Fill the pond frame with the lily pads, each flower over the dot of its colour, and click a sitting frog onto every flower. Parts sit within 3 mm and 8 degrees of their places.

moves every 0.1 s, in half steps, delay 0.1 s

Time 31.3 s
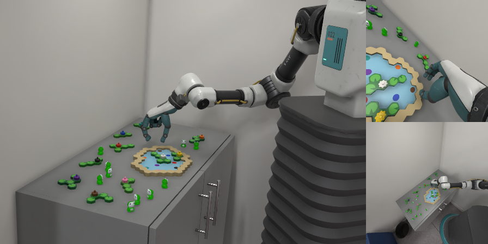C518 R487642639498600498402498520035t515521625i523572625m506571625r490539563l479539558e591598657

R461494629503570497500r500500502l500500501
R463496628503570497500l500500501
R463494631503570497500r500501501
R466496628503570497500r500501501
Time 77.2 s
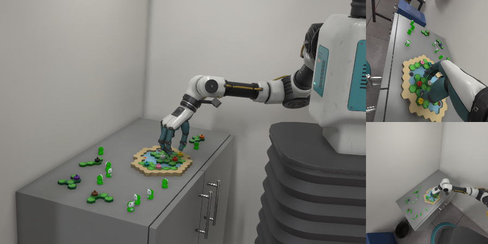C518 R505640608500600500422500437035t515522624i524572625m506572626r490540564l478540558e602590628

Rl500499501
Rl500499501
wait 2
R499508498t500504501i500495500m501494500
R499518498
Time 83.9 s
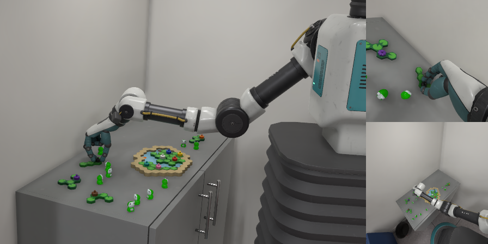C518 R444648598500600500402500519013t515531625i524557626m506559626r490540566l479539559e545599573

R502502499t500500499m500494499
R503502497t500506499i499496499m500499499
Rt501512498i499495499m500500499r500501498l500500499
Rt501516496i498494498m500498498r500500497l501500497
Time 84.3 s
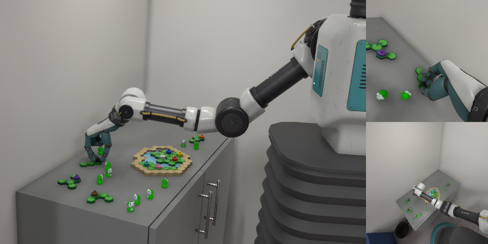C518 R443648598500600500402500518011t515529624i524556625m506554626r490540566l479539559e544599573

R504500499i498494498m500496498
R506492498t501513496m500495497r500500497l501501497
R513480499500502500500i499493498r500500497l501500497
R533460498500506500500
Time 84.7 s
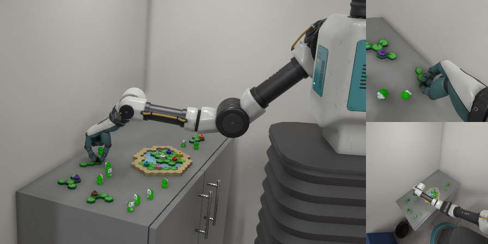C518 R444648598500600500402500519009t515532624i524556626m506556625r490540563l479539556e545600573

R562446499500510500500t502512497r500500497l500500498
R594450495500514500500
R618464495500518500500m499494498r500501497l500501498
R628480494500518500500
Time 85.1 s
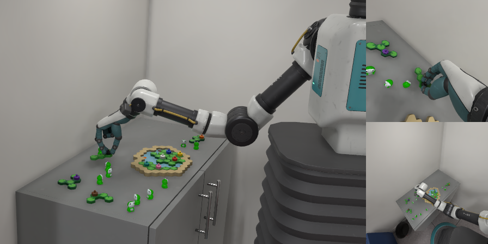C518 R455640598500600500403500525009t515532624i525556626m507556625r490540560l479539554e555607574

R629490496500520500500
R629496496499520498500r499501498l500501499
R629498496499520498500
R624498496500518497500
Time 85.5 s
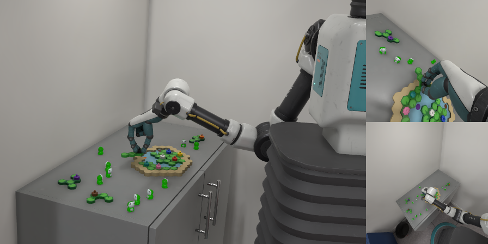C518 R480638597499600500407499538009t515532624i525556626m506556625r490541557l479540552e577618575

R618500495500518497500r500502499l500501499
R595504497500514500500
R567510497500510500500
R534516497
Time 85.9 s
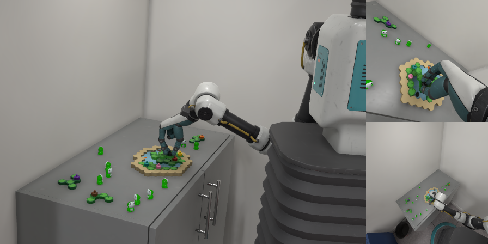C518 R503638597499600500412499548009t515532624i525556626m506556625r490543556l478542551e597621575

R511520498
R500514497
hold
hold
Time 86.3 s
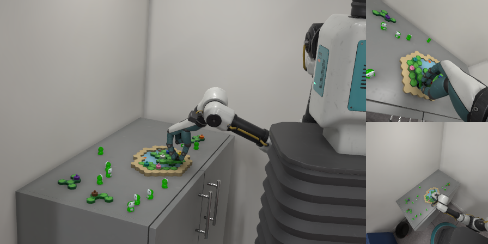C518 R507642597500600500413500550009t515532624i525556626m506556625r490543556l478542551e603621575

hold
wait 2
R500498500500502500500
hold
hold
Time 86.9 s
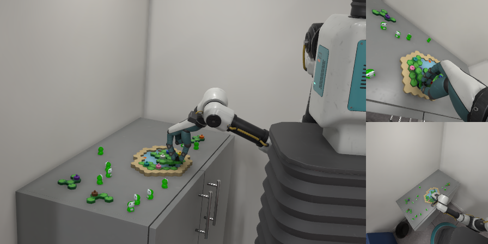C518 R507642597500600500414500551009t515532624i525556626m506556625r490543556l478542551e603621574

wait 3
R497498497
hold
R499496496
hold
hold
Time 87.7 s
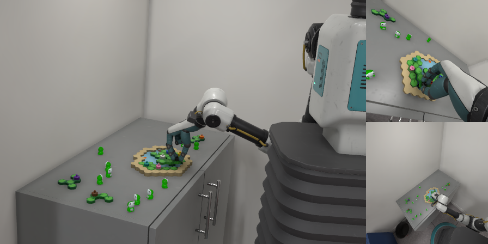C518 R507642597500600500414500551009t515532624i525556626m506556625r490543556l478542551e603621574

R499498498
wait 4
R500500500498502501500
R500502503495508504500
R500506503495510504500
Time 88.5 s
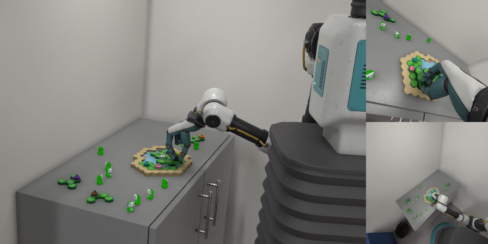C518 R507642597499600499414500552009t515532624i525556626m506556625r490543556l478542551e603621574

R500508500i498492497
R499510498
R500510497
R500510497
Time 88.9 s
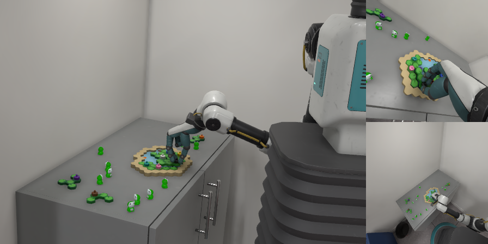C518 R507644597498600498416499555009t515532624i524556626m506556625r490543556l478542551e604621575

R500508497
R500506497500496500500
R502504499
R500504500
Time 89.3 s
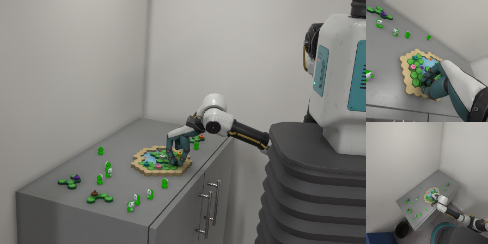C518 R507646597498600498416499554009t515532625i524556626m506556625r490543556l478542551e605621574

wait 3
R500498497
hold
hold
R500496497t503512497i498494498m500496498
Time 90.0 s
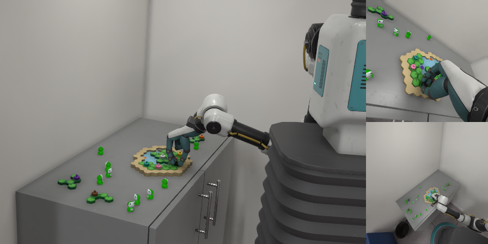C518 R507647597498600498415499553009t515532625i524555626m506556625r490543556l478542551e605621575

R500494497t501505499i499497499m500498499
R499490498t500499500i500501500m500501500
R499486498t500497500i500502500m500503500
R493478495501498502500t500496500i500504500m500504500
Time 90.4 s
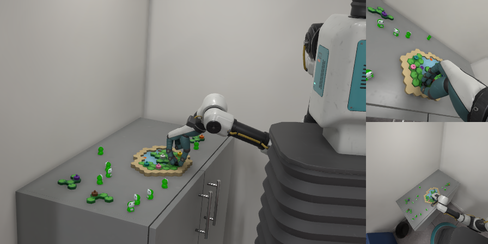C518 R507646597498600497415499553011t515531625i524556626m506556625r490543556l478542551e605621575

R481474490500496500500t500488500i502517500m500515500r500499502l500499501
R452474475502490499500t500491500i500515500r500498506l501498505
R425480462502484499500t500495499i499510499m500510500r500499504l500499504
R401488451502478499500r500497504l500499503
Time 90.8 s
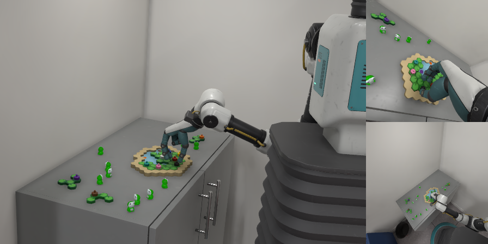C518 R503642595498600498414499551033t515521625i525570626m506568625r490542558l478541552e599621573

R386494446502476499500t500501500r500498504l501498503
R382496444502474499500l501498503
R383498442502474499500
R385498444503474500500r500500502l500500502
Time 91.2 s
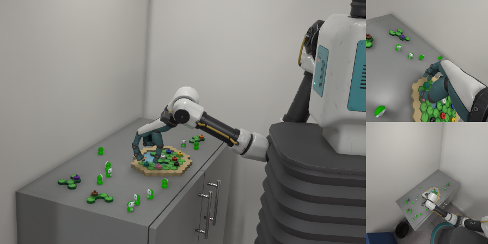C518 R481641585500600498407500536036t515521624i524572625m506572625r490539564l479538557e577619562

R383498442503474500500r500501501
R383496442503474500500r500501501
R388496444501476502500r500501501l500501501
R389496446500476503500
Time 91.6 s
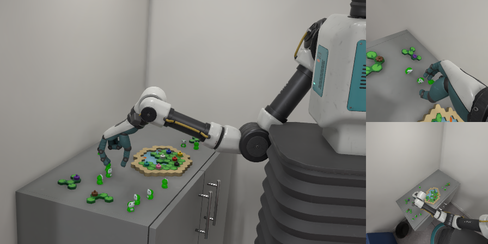C518 R457641574501600500402501518035t515522625i524572625m506572625r490540565l479538559e557610556

R400498449498478501500
R425502462498484501500
R452506475500490503500
R481506490
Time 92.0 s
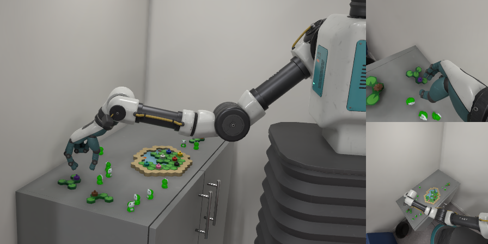C518 R437641564501600500400501503035t515522625i524572625m506572625r490540566l479539560e540595555

R495500497501498502500
hold
hold
hold
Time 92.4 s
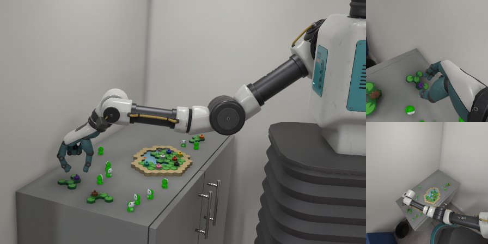C518 R434642563501600501400501501035t515522625i524572625m506572625r490540566l479539560e537592554

hold
hold
hold
R504496499
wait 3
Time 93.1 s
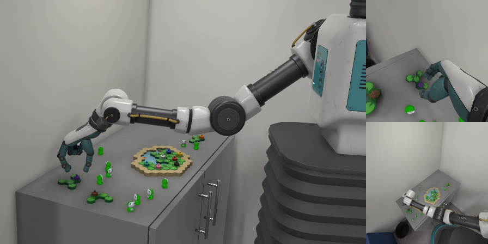C518 R434642563501600501400501501035t515522625i524572625m506572625r490540566l479539560e537593554

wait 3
R500506497498500501500t500506500i500496500m500495500
R500516497
R502522499t500506500i500496500m500495500
R502520499t500505500i500496500m500495500
R502514499t500505500i500496500m500495500
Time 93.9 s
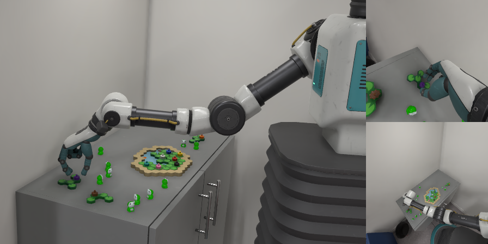C518 R434645563500600500400500501026t515527625i524568625m506567625r490540566l479539560e537593555

R502506499t500505500i500496500m500495500
R502500499t500505500i500496500m500495500
R503498497t500505500i500496500m500495500
R503500497t500505500i500496501m500495500
